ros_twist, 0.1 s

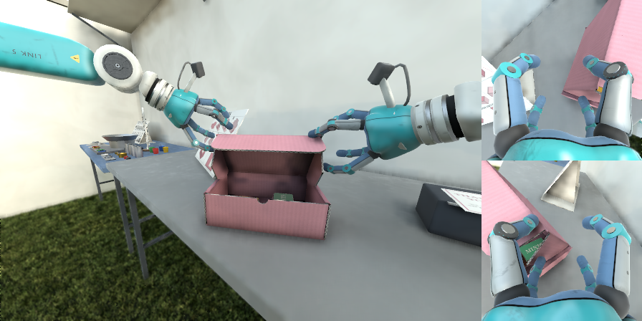R 525 -106 176, 70 63 -34, 46 -76 -46, 80, tips 0 -49 123, 45 0 123, 0 44 123, -47 0 123. L 560 143 199, 49 -70 -53, -66 -69 29, 79, tips 0 46 124, 46 0 123, 0 -47 123, -48 0 124. Base. Head 10 14. Camera 169 16 226, 95 17 -25, 18 -98 0

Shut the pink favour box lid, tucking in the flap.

right_twist: {linear: {x: -0.036, y: 0.002, z: -0.028}, angular: {x: 0.03, y: -0.02, z: 0.04}}
right_gripper: {position: 0.057}
right_thumb: {thumb_x: 0.000, thumb_y: 0.000, thumb_z: 0.000}
right_index: {index_x: 0.000, index_y: 0.000, index_z: 0.000}
right_middle: {middle_x: 0.000, middle_y: 0.000, middle_z: 0.000}
right_ring: {ring_x: 0.000, ring_y: 0.000, ring_z: 0.000}
left_twist: {linear: {x: 0.006, y: -0.018, z: -0.075}, angular: {x: 0.47, y: 0.09, z: -0.75}}
left_gripper: {position: 0.080}
left_thumb: {thumb_x: 0.000, thumb_y: 0.000, thumb_z: 0.000}
left_index: {index_x: 0.000, index_y: 0.000, index_z: 0.000}
left_middle: {middle_x: 0.000, middle_y: 0.000, middle_z: 0.000}
left_ring: {ring_x: 0.000, ring_y: 0.000, ring_z: 0.000}
cmd_vel: {linear: {x: 0.000, y: 0.000}, angular: {z: 0.00}}
head: {pan: 0.00, tilt: 0.00}
